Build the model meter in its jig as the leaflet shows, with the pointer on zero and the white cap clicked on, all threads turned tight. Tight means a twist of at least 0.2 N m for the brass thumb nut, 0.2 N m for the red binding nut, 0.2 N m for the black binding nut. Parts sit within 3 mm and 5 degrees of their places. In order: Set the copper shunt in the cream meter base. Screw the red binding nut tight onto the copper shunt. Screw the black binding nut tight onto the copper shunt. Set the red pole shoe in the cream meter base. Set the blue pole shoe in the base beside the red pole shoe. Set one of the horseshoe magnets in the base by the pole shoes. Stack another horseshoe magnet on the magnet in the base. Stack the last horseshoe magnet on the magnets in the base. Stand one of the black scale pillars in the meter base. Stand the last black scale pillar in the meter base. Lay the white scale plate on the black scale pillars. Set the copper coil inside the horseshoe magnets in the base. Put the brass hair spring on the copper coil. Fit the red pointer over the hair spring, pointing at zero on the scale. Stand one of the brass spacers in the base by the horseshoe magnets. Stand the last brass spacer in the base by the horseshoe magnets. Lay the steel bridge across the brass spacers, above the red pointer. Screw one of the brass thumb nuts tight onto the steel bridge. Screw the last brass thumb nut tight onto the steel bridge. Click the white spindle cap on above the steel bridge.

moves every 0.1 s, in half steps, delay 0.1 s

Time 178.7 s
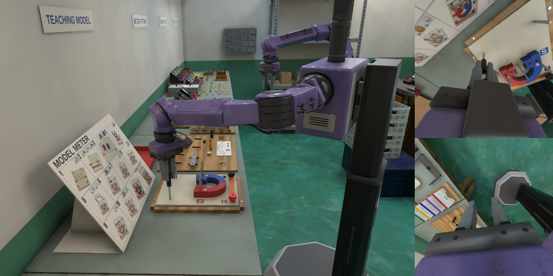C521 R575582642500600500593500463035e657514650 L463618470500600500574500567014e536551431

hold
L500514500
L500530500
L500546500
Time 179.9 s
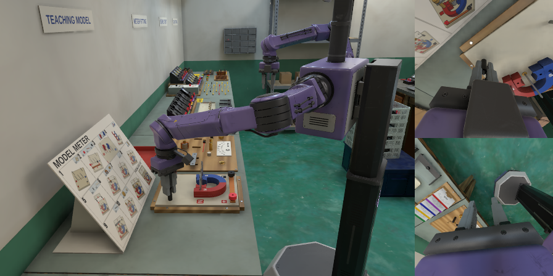C521 R575582642500600500593500463035e657514650 L463631470500600500574500567014e534553432

hold
hold
L500502500500500500510
hold
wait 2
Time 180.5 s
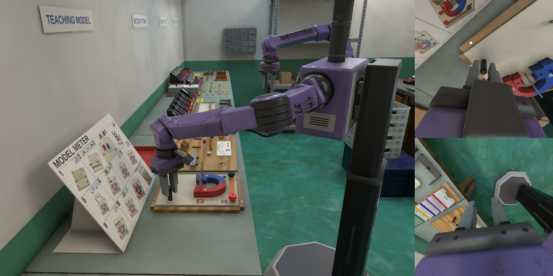C521 R575582642500600500593500463035e657514650 L463631470500600500574500567024e534553432

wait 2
L500478500
L501454504
L504428524500502500500
L513420548500504500500
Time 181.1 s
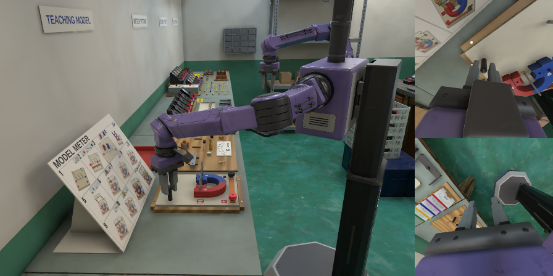C521 R575582642500600500593500463035e657514650 L463627470500600500574500567024e535553431

L521438584500506500500
L528468611500508500506
L534494630500510500500
L535504636500512500500
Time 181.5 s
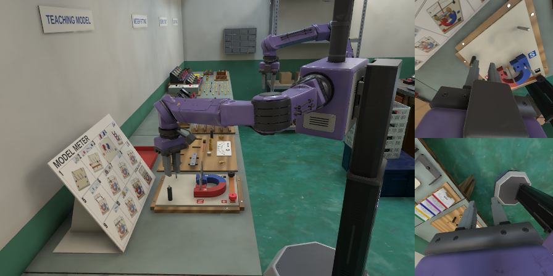C521 R575582642500600500593500463035e657514650 L467617484500600500576500564030e531555434

L535506638500512500500
L537504638500510500500
L537504638502510500500e443544565
L537504638502510500500
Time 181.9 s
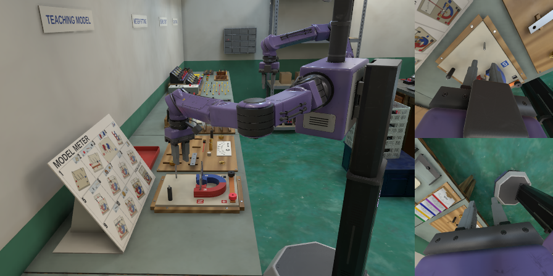C521 R575582642500600500593500463035e657514650 L472618507499600500580501559030e522561442

L535506636502510498500
L535506636500510500500
L535504638500512500500e449536599
L537504638500512500500e454536606
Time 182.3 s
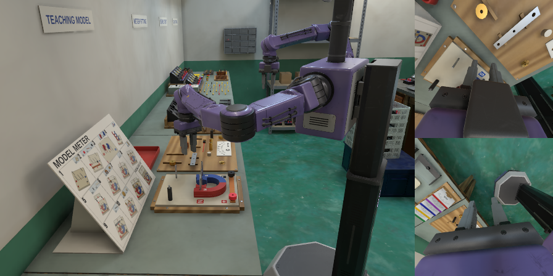C521 R575582642500600500593500463035e657514650 L478619530500600500584500555030e513568457

L537504638500512500500e461534611
L537504636500510500500
L535504636500510502500
L535504638502510502500e481512621
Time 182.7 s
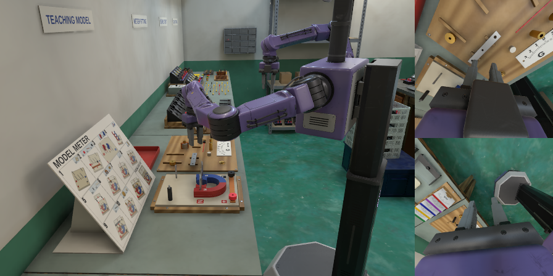C521 R575582642500600500593500463035e657514650 L484620554500600499587500549030e506572476

L535504638502510502500e490512626
L537504638502512500500e501514628
L537506636502510500500e509510630
L535506636502510500500e520506631
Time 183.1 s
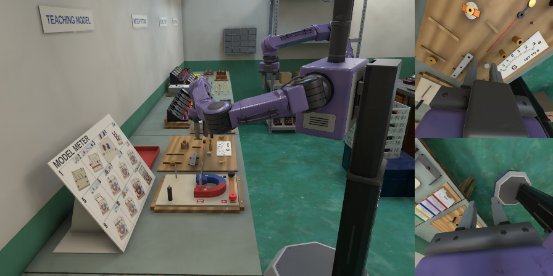C521 R575582642500600500593500463035e657514650 L490620577500600499590500543030e505574498

L535504636502510502500e528498633
L535504636502512502500e539492635
L534504634500512502500e553488635
L533506628502510502500e563488633
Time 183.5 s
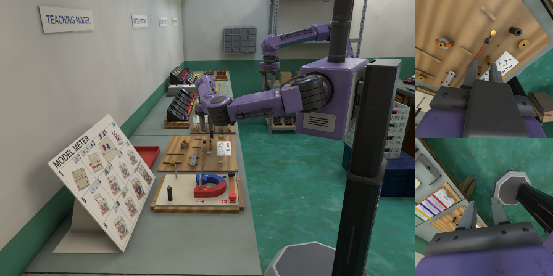C521 R575582642500600500593500463035e657514650 L496621600500600499593500538030e511573521

L527514603502508502500
L517520572
L507518537
hold
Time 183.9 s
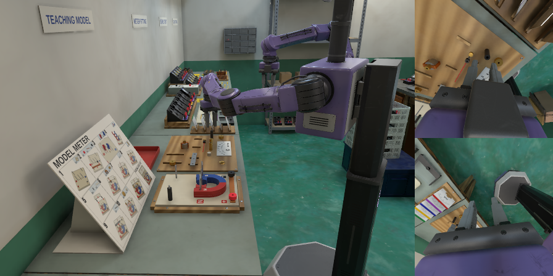C521 R575582643500600500593500463035e657514650 L501623617500600499594500533030e520572536

L499504504
hold
hold
hold
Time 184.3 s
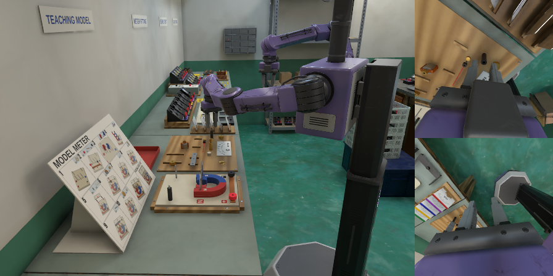C521 R575582642500600500593500463035e657514650 L500624618500600500594500533030e521572537

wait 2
L500516498
L500532500
L500546500
L500548500
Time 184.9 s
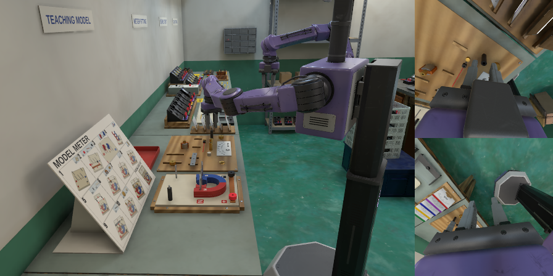C521 R575582642500600500593500463035e657514650 L500628618500600500594500534030e521573537

L500536500
L500522500
L502510500
L502504500
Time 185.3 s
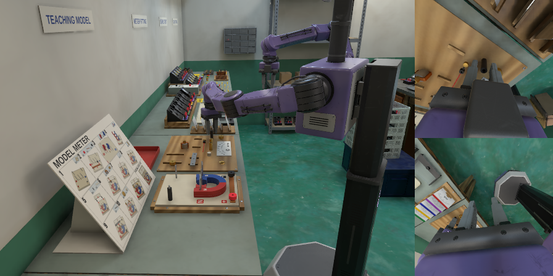C521 R575582642500600500593500463035e657514650 L500633618500600500594500533030e522575537

hold
hold
L500500500500500498470
hold
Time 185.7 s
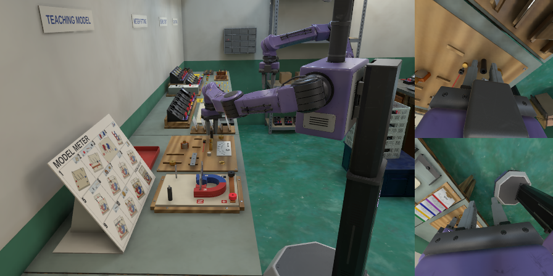C521 R575582642500600500593500463035e657514650 L501634618500600500594500533028e522575537

hold
L500498500
hold
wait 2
L500480498e498500498
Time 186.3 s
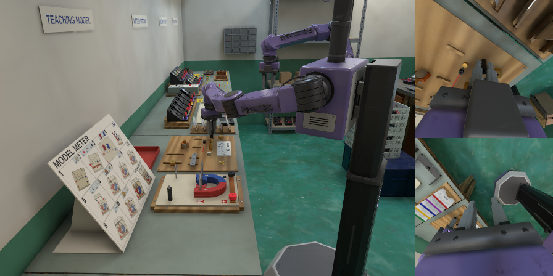C521 R575582642500600500593500463035e657514650 L501634618500600500594500533013e522575537

L499458494e490492492
L491436471500502500500e469488465
L481430440e450488436
L469444406500504500500e436496404
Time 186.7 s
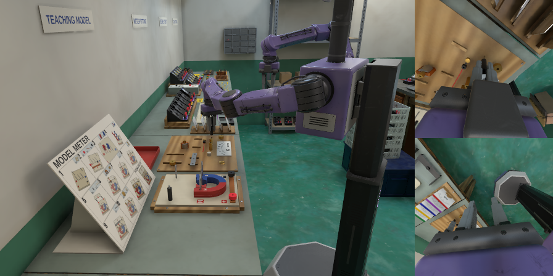C521 R575582643500600500593500463035e657514650 L499625615500600500594500533013e518573532

L460464381e436504384
L458480369498504498500e445506374
L457486365498504498500e455504374
L457488365498504498500e467504372
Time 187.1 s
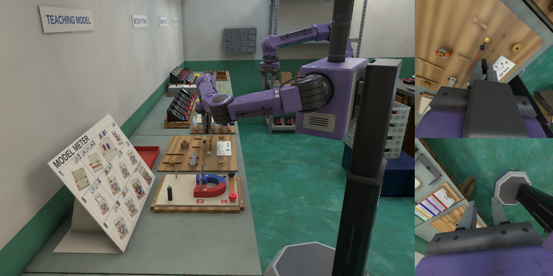C521 R575582642500600500593500463035e657514650 L493620594500600501595500531013e508574512

L457488365498504500500e475498374
L457488363498504498500e485496375
L457488363498506498500e494492377
L455488364e503490380
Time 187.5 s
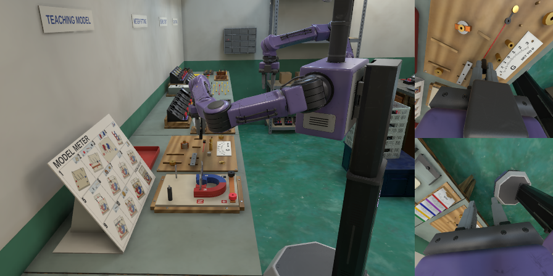C521 R575582642500600500593500463035e658514650 L486618572500600501596500528013e505574491

L457488365498504498500e510486384
L457488365500504500500e516484387
L457488365500504500500e524482388
L457488365500504500500e530480395
